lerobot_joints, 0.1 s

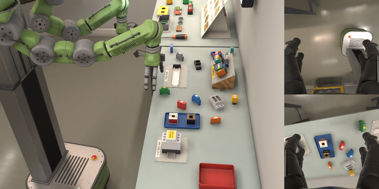R joints -20 45 23 44 121 147 51, 631 4 211, 0 0 -100, 0 100 0, 126, tips 18 -74 147, 18 74 147, -18 74 147, -18 -74 147. L joints 38 -39 83 69 61 -149 113, 346 402 137, 0 0 -100, 0 -100 0, 126, tips 18 74 147, 18 -74 147, -18 -74 147, -18 74 147. Torso joints 794. Base. Camera 998 -1251 1142, -26 74 -62, 96 28 -7
{"right_j1.pos": -20.1, "right_j2.pos": 45.0, "right_j3.pos": 23.1, "right_j4.pos": 44.0, "right_j5.pos": 120.9, "right_j6.pos": 146.7, "right_j7.pos": 51.0, "right_grip.pos": 100, "right_thumb_x.pos": 18.4, "right_thumb_y.pos": -73.8, "right_thumb_z.pos": 146.7, "right_index_x.pos": 18.4, "right_index_y.pos": 73.6, "right_index_z.pos": 146.7, "right_middle_x.pos": -18.4, "right_middle_y.pos": 73.6, "right_middle_z.pos": 146.7, "right_ring_x.pos": -18.4, "right_ring_y.pos": -73.6, "right_ring_z.pos": 146.7, "left_j1.pos": 37.6, "left_j2.pos": -38.6, "left_j3.pos": 82.7, "left_j4.pos": 68.9, "left_j5.pos": 60.7, "left_j6.pos": -148.7, "left_j7.pos": 113.1, "left_grip.pos": 100, "left_thumb_x.pos": 18.4, "left_thumb_y.pos": 74.0, "left_thumb_z.pos": 146.6, "left_index_x.pos": 18.4, "left_index_y.pos": -74.1, "left_index_z.pos": 146.5, "left_middle_x.pos": -18.4, "left_middle_y.pos": -74.1, "left_middle_z.pos": 146.5, "left_ring_x.pos": -18.4, "left_ring_y.pos": 74.1, "left_ring_z.pos": 146.5, "t1.pos": 794.2, "forward.pos": 0.0, "left.pos": 0.0, "turn_left.pos": 0.0}

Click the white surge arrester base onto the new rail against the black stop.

{"right_j1.pos": -20.1, "right_j2.pos": 45.0, "right_j3.pos": 23.1, "right_j4.pos": 44.0, "right_j5.pos": 120.9, "right_j6.pos": 146.7, "right_j7.pos": 51.0, "right_grip.pos": 100, "right_thumb_x.pos": 18.4, "right_thumb_y.pos": -73.8, "right_thumb_z.pos": 146.7, "right_index_x.pos": 18.4, "right_index_y.pos": 73.6, "right_index_z.pos": 146.7, "right_middle_x.pos": -18.4, "right_middle_y.pos": 73.6, "right_middle_z.pos": 146.7, "right_ring_x.pos": -18.4, "right_ring_y.pos": -73.6, "right_ring_z.pos": 146.7, "left_j1.pos": 37.6, "left_j2.pos": -38.6, "left_j3.pos": 82.7, "left_j4.pos": 68.9, "left_j5.pos": 60.7, "left_j6.pos": -148.7, "left_j7.pos": 113.1, "left_grip.pos": 100, "left_thumb_x.pos": 18.4, "left_thumb_y.pos": 70.0, "left_thumb_z.pos": 146.6, "left_index_x.pos": 18.4, "left_index_y.pos": -69.1, "left_index_z.pos": 147.5, "left_middle_x.pos": -18.4, "left_middle_y.pos": -69.1, "left_middle_z.pos": 147.5, "left_ring_x.pos": -18.4, "left_ring_y.pos": 69.1, "left_ring_z.pos": 147.5, "t1.pos": 794.2, "forward.pos": 0.0, "left.pos": 0.0, "turn_left.pos": 0.0}
